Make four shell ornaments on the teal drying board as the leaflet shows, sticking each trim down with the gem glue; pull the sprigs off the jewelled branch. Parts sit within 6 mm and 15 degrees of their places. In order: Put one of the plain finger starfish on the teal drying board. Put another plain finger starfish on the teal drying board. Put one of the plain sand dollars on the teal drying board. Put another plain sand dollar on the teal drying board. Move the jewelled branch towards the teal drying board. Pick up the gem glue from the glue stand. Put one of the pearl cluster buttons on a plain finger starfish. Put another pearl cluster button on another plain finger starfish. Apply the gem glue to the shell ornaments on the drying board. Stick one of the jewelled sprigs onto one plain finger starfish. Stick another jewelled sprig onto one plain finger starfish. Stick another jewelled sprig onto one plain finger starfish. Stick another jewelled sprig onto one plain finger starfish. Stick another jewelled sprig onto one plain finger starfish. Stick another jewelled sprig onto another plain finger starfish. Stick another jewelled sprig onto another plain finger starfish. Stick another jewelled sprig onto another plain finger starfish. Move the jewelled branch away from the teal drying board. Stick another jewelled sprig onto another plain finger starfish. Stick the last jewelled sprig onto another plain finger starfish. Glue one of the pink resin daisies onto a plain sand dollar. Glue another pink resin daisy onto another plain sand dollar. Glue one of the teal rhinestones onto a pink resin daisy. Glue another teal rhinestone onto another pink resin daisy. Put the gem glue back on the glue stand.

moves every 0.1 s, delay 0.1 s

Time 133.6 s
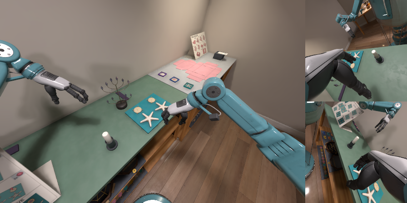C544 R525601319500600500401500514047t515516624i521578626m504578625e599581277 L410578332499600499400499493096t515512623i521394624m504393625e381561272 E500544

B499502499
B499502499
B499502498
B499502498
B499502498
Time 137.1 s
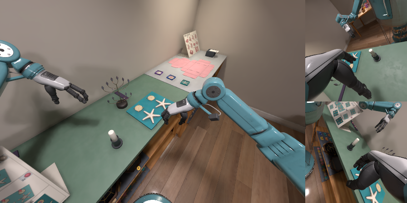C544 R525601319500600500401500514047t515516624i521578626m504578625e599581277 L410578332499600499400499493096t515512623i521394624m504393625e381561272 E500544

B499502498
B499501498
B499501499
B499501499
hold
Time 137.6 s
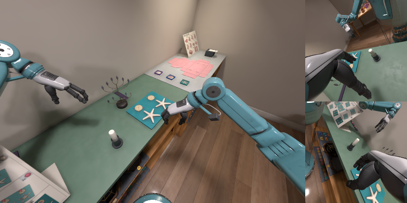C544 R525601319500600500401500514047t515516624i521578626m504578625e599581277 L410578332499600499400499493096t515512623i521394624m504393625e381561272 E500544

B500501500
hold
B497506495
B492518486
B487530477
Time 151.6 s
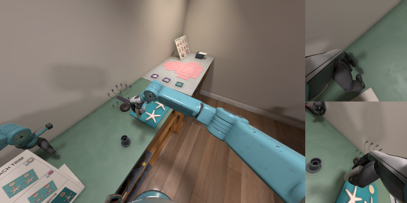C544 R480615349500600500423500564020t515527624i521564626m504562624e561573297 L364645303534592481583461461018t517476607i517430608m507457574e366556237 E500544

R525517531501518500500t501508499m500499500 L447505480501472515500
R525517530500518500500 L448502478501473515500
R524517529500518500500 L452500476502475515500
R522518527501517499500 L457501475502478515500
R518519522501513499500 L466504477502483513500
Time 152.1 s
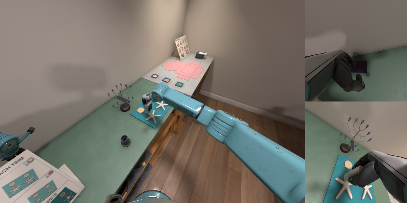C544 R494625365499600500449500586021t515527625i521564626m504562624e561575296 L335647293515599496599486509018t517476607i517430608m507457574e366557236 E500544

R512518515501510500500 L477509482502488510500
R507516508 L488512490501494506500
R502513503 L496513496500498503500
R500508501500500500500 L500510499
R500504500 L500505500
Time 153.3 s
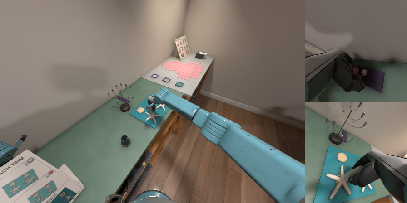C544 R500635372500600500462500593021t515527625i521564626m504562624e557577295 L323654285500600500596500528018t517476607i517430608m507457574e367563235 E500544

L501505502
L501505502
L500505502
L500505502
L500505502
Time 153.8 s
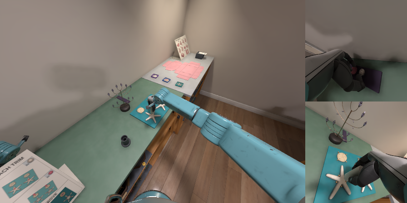C544 R500635372500600500462500593021t515527625i521564626m504562624e557577295 L323656286500600500596500528018t517476607i517430608m507457574e369566236 E500544

L500505502
L500505502
L501505501
L501505501
L500505501
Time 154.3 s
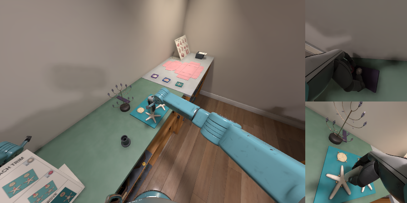C544 R500635372500600500462500593021t515527625i521564626m504562624e557577295 L324659287500600500596500528018t517476607i517430608m507457574e370570237 E500544

L500505501
L500505500
L500506499
L500500500
hold
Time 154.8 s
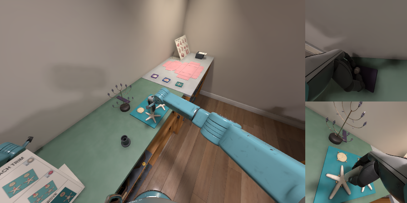C544 R500635372500600500462500593021t515527625i521564626m504562624e556577295 L323661287500600500596500528017t517476606i517430607m507457574e371572238 E500544

hold
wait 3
Lt500498499i499501500
L500500499t500495499i500505500
L500501499
Lt501496500i501505500
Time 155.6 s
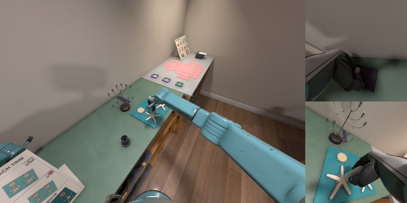C544 R500635372500600500462500593021t515527625i521564626m504562624e557577295 L324661287500600500596500528012t517472606i517434607m507457574e371571238 E500544

L500501500500500499500i501505500
hold
Lt500498500i500504500
Lt500501500i500501500
Lt500499499i500502499m500500497
hold
Lt500496499i500503499m500500497
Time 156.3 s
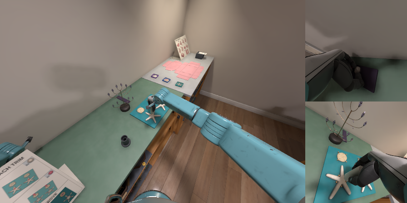C544 R500635372500600500462500593021t515527625i521564626m504562624e557577295 L324661287500600500596500528008t518471606i518438607m507457572e371572238 E500544

Lm500500497
Lt500498499m500500497
Lt500497499i501504499m500500497
R500502500 Lm500500497
R500504500500500499500 Lm500500497
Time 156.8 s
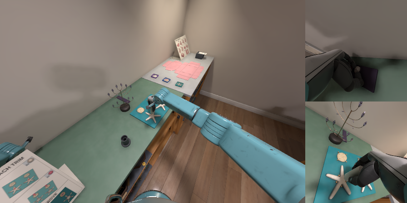C544 R500635372500600500462500593021t515527625i521564626m504562624e557577295 L324661287500600500596500528007t518469606i518438607m507457568e371572238 E500544

R500505500
R500505500500500499500
R500505500 Lm500499499
R500505500
R500506500
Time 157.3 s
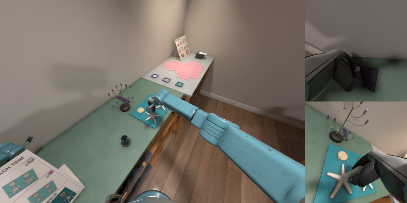C544 R500638372501600500462500593021t515527625i521564626m504562624e555578295 L324661287500600500596500528007t518469606i518438607m507456565e371571238 E500544

R500506500
R500500500 L500500500
hold
Rt502509498
hold
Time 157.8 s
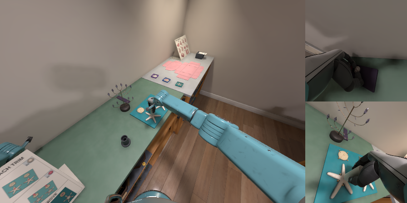C544 R500638372501600500462500593021t515527625i521564625m504562624e555578295 L324661287500600500596500528007t518469606i518438608m507456565e371571237 E500544

hold
hold
L500497500t500499499
L500493500t500500499i500503499m500500501
L500490500m500500502
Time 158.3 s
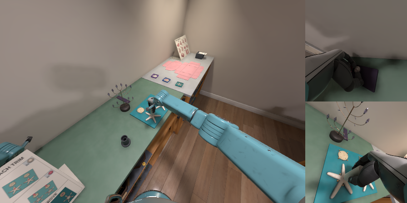C544 R500638372501600500462500593021t516527625i521564625m504562624e555578295 L324659287500600500596500528007t518469606i518438608m507456565e370570237 E500544

L501489501
L505486504500502499500t500499500m500500502
L512483508499504498500
L523486517498509497500
L535491525498513496500
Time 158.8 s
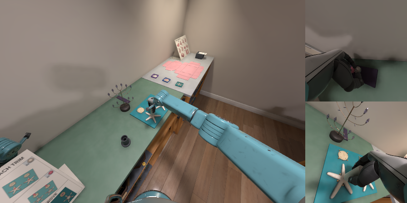C544 R500638372501600500462500593021t516527625i521564625m504562624e555578295 L327652289502600499597498523007t518469607i518438608m507456567e368565236 E500544

L544492529498516495500
L549490531498518495500
L551487531499519496500
L551483530500520497500
L550478528500520498500
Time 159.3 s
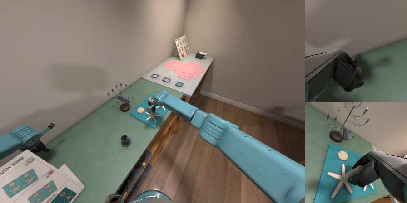C544 R500638372501600500462500593021t516527625i521564625m504562624e555578295 L356645306508599494599491487007t518469607i518438608m507456568e369565239 E500544

R500499500 L550475526501520499500t500498498i501504498m500500499
R500494500 L549471523502520500500
R500487500 L547469519503520501500t500497498i501505498m500500498
R500480500 L542469515503518501500m500500498
R500476500 L537470512503516502500
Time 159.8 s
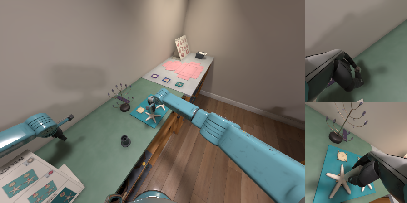C544 R500635372501600500462500593021t516527625i521564625m504562624e556577295 L379631317505600495589493455007t518469606i518438608m507456566e369566242 E500544

R500476501 L531473509503513502500
R500478500 L525478506503510502500e500497506
R499482500t500509497m501499500 L518483503502508502500
R500486500 L512487502501506501500t499499500i500504499
R500492500 L507493501501503500500m500500501
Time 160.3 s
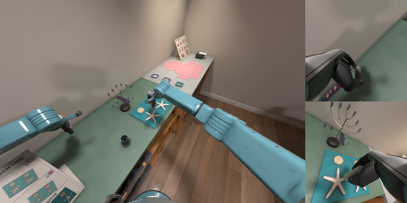C544 R500624372501600500462500593020t515528624i521564626m504563624e559574297 L393619321500600499578499437007t518469606i518438608m507456565e370565245 E500544

Lm500500502
Lt500499499i501504498
Lm500500502
B501499501
Rt502508499 B506493511
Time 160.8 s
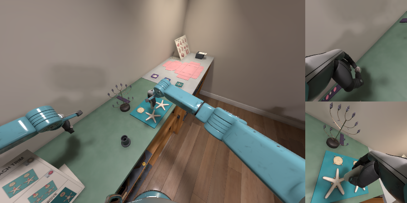C544 R500622372501600500462500593021t515528624i521564626m505563625e560573297 L394618321500600500577500436007t518469607i518439608m507456567e370565245 E500544

B517482527
B527472543
B533467551
B533468551
B527473542
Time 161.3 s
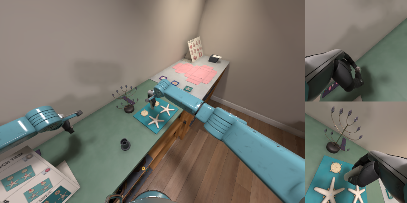C544 R500622372501600500462500593021t515528624i521564626m505563625e559573297 L394617321500600500577500436007t518469607i518439608m507456568e369565245 E500544

B516483526
hold
hold
hold
hold
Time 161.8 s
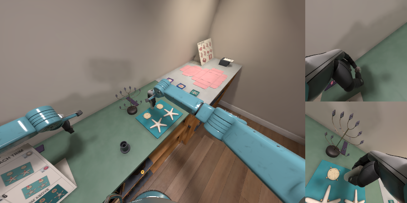C544 R500622372501600500462500593021t516528624i521564626m505563625e560573298 L394618321500600500577500436007t518469607i518439608m507456568e370565246 E500544

hold
hold
hold
hold
hold
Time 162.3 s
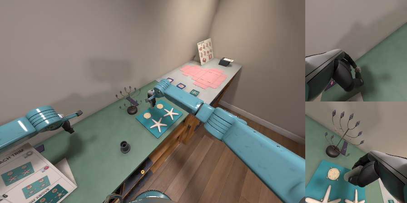C544 R500622372501600500462500593021t516528624i521564626m505563625e560573297 L394618321500600500577500436007t518469607i518439608m507456568e370565245 E500544

R508500500 L501493506500502500500
R518500500 L503485513500505500500
R529500500 L508477521500509500500
R537500500 L513471528500512500500
R546500500 L522465533500515500500
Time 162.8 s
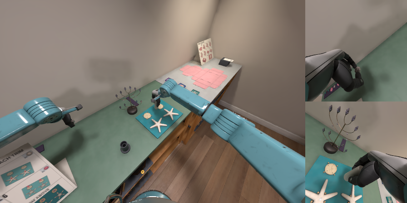C544 R510622372501600501462500593021t516528624i521564626m505563625e566574296 L396610327500600500571500429007t518469607i518439608m507456568e371566249 E500544

R551500500 L531463536500517500500
R551500501 L539463536501518500500
R547500501 L544466534501518500500
R540500500e527496492 L548469532500518500500
R533500500 L551472530500518500500
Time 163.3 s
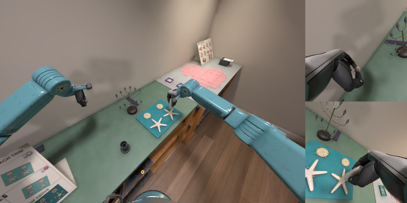C544 R535622372501600501462500593021t516528624i521564626m505563625e585576291 L416591346500600500545499411007t518469607i518439608m507456568e381570269 E500544

R525500500 L554477528501518500500
R518500500 L557484525501518500500
R509500500 L559494521501519500500e533495529
R503500500 L561505518501519500500e532498523
L559518513500518500500
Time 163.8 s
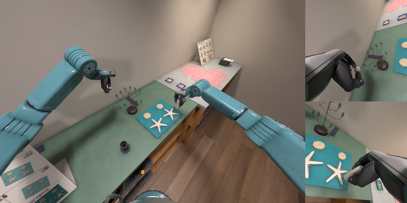C544 R545622372501600500462500593021t516528624i521564626m505563625e592574288 L446583359500600500511500401007t518469607i518439608m507456568e400567289 E500544

L556529507500518499500t500498499
L552540501501518499500i501504498m500500499
L547546498501518499500t500497499i501505498
L543551495500518500500m500500498
L540553493500518500500m500500498
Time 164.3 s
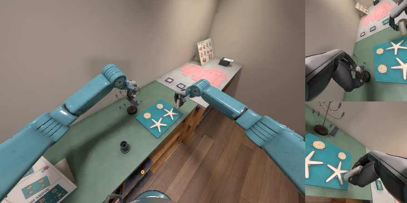C544 R545622372501600500462500593021t516528624i521564626m505563625e592574288 L477604361499600499474499403007t518469607i518439608m507456567e417576293 E500544

L539554492501517499500
L538554492501515499500t500497498
L538554491500511499500e524517494
L538553491500507499500e528515494
L535551492e530515493
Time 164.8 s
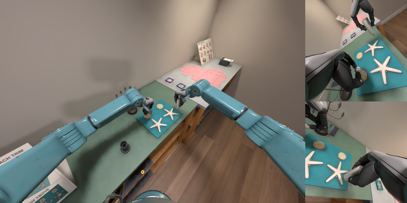C544 R545622372501600500462500593021t516528624i521564626m505563625e592574288 L496629357499600500452499412007t518469607i518439608m507456565e427584291 E500544

L530547493
L523541494
L517534496
L509527497500500500500
L503519499
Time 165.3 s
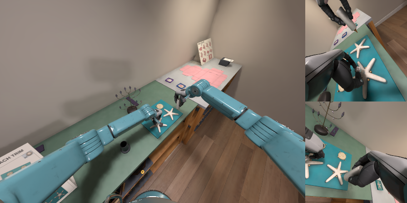C544 R545622372501600500462500593021t516528624i521564626m505563625e592574288 L510651354500600500451500413007t518469607i518439608m507456565e442590287 E500544

L500512499t500498499
L499506499t500499499i500504498
L499502500m500500501
Lm500500502
hold
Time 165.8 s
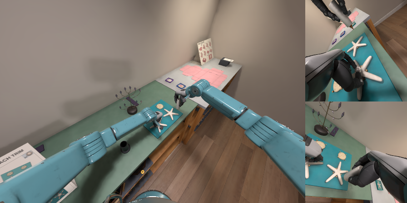C544 R545622372501600500462500593021t516528624i521564626m505563625e592574288 L510655354500600500451500413007t518469607i518439608m507456566e445591286 E500544

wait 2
L499501500
L498503499500500499500
L498504499
L499504499
L500505499
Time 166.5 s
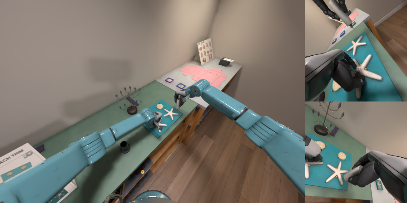C544 R545622372501600500462500593021t516528624i521564626m505563625e592574288 L509656354500600500451500413007t518469607i518439608m507456567e444591286 E500544

L500506499
L500505500
L500500500
hold
hold
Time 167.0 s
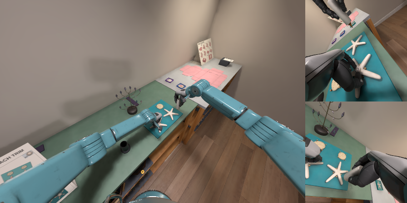C544 R545622372501600500462500593021t516528624i521564626m505563625e592574288 L510657354501600500451500413007t518469607i518439608m507456567e445592285 E500544

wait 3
Lt500499500i501502499
L499500499t500499500i500501500
Lt500501500i500499500
Lt500502500i500499500
Lt500503501i500498500
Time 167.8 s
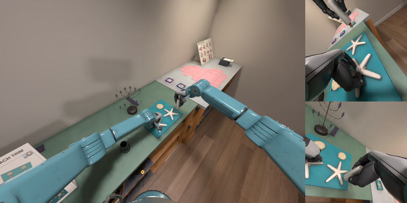C544 R545622372501600500462500593021t516528624i521564626m505563625e592574288 L509657353500600500451500413008t518470607i518438608m507456567e444592285 E500544

Lt500504501i500497500
Rt502509498i499494499 Lt499506501i499493500m500500502
Lt499506500m500501504
Lt499505500m500501505
Lt499503499i500499500m500500505
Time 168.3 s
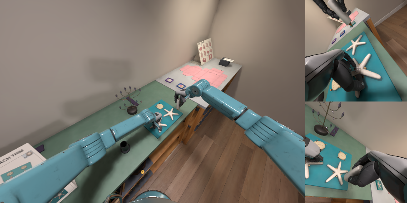C544 R545622372501600500462500593021t516528624i521564626m505563625e592574288 L509657353500600500451500413018t517477607i517431608m507457571e444592285 E500544

hold
Lt500499499
Lt500497500
hold
hold
L500491500i499500500
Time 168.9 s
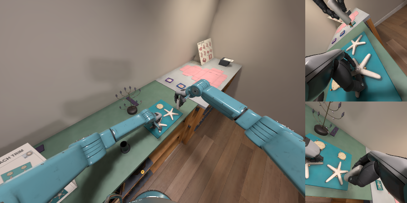C544 R545622372501600500462500593021t516528624i521564626m505563625e592574288 L509657353500600500451500413018t517476606i517431608m507456574e444592285 E500544

L499481501
L496469504
L491460506500499500500t500501500
L486450509500495500500
L482444512500492500500
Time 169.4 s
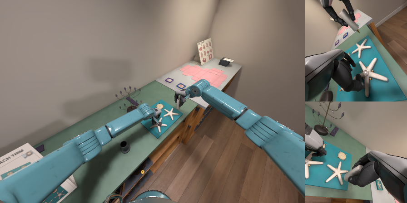C544 R545622372501600500462500593021t516528624i521564626m505563625e592574288 L507645355501600500451501413017t517475607i517431608m507456574e439590287 E500544

Rt500508498i500493498 L481440513500490500500e486479515
L480440513499489500500
L478440513499488500500
L476441513500488501500
L471444511500489501500
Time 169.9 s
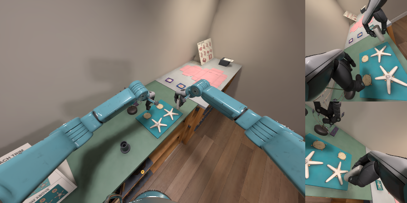C544 R545622372501600500462500593021t516528624i521564626m505563625e592574288 L497613362501600500469501405018t516476607i517431608m507456574e432580294 E500544

L465448510499489500500
L456454508499488500500
L450461505500488500500
L444472502500488500500e468487497
L439481500500489501500e464490493
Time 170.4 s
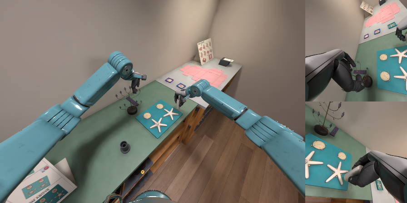C544 R545622372501600500462500593021t516528624i521564626m505563625e592574288 L476587366501600500490501400018t517476607i517431608m507456574e423569298 E500544

L437490497500489501500
L436497495499488500500
L436503494499488500500
L436506493500489500500
L437509491500489500500
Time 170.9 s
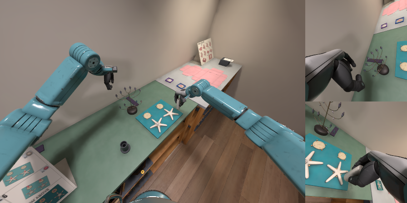C544 R545622372501600500462500593021t516528624i521564626m505563625e592574288 L442582365501600500512500401018t517476607i517431608m507456574e403567291 E500544

L437512489500488501500
L439516486500488501500e469500470
L441520484500488500500
L444525480500488500500
L448530477499488500500
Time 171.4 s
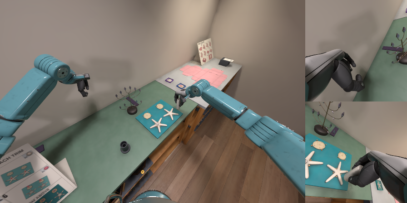C544 R545622372501600500462500593021t516528624i521564626m505563625e592574288 L405591358501600501535500406018t517476607i517431608m507456574e383569271 E500544

L452533474500489500500
L456537472500489500500
L460540469500488500500
L465542468500488501500
L470541470500489501500e487490470
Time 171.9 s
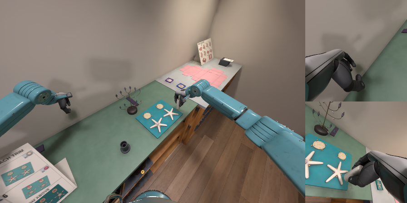C544 R545622372501600500462500593021t516528624i521564626m505563625e592574288 L383608345501600500553500415018t517476607i517431608m507456574e374569254 E500544

L475538472500490500500e490490476
L479532476499492500500
L483526480499494500500
L487520485500495500500
L491515489500496500500
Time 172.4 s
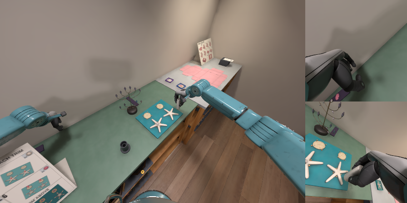C544 R545622372501600500462500593021t516528624i521564626m505563625e592574288 L370627331500600500566500425018t517476607i517431608m507456574e369565242 E500544

L496508494
hold
L500500500
hold
B499501499
B494505494
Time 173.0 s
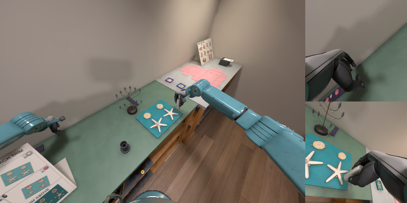C544 R545622372501600500462500593021t516528624i521564626m505563625e592574288 L367631328500600500569500427018t517476607i517431608m507456574e368564240 E500544

B484513484
B472522473
B464530464
B459535459
B457537457
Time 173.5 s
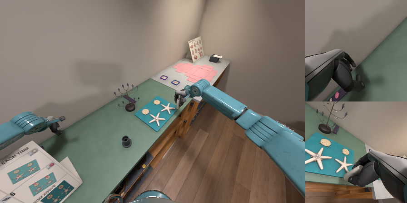C544 R545622372501600500462500593021t516528624i521564626m505563625e593574292 L367631328500600500569500427018t517476607i517431608m507456574e370564241 E500544

B459535459
B465530464
B473522472
B484514482
hold
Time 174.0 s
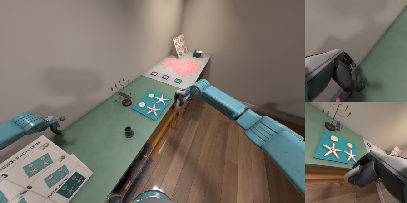C544 R545622372501600501462500593021t516528624i521564626m505563625e593575289 L367631328500600500569500427018t517476607i517431608m507456574e369564241 E500544

hold
hold
hold
hold
hold
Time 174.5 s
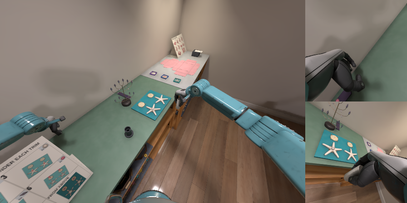C544 R545622372501600500462500593021t516528624i521564626m505563625e592574288 L367631328500600500569500427018t517476607i517431608m507456574e368564240 E500544

hold
hold
hold
L493504495499496499500
L485509490498491498500
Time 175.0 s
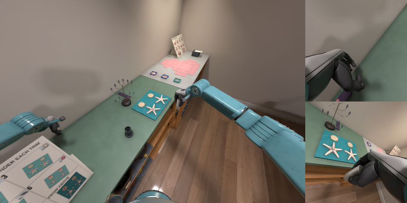C544 R545622372501600500462500593021t516528624i521564626m505563625e592574288 L367631328500600500569500428018t517476607i517431608m507456574e368564240 E500544

L477514483498485497500
L469517476498479497500
L461520468497474497500
L456521463497470497500
L455519458498468498500
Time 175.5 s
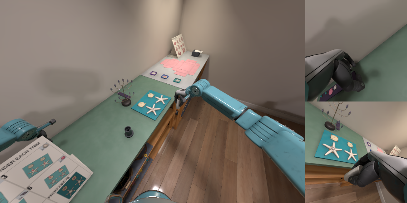C544 R545622372501600500462500593021t516528624i521564626m505563625e592574288 L348641313508600497593492463018t517476607i517431608m507456574e368563237 E500544

L455517455498468500500
L455513454498469502500
L457509454499469504500
L461505455500471505500
L466504458500475505500
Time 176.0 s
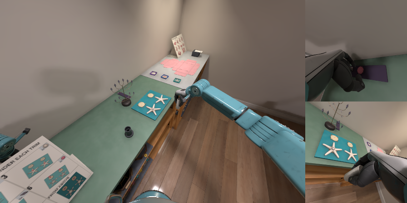C544 R545622372501600500462500593021t516528624i521564626m505563625e592574288 L327647291506600499599494516018t517476607i517431608m507456574e367562234 E500544

L474505466500480505500
L481509475499485504500
L490512486499491502500
L497514495
L500510500500500501500
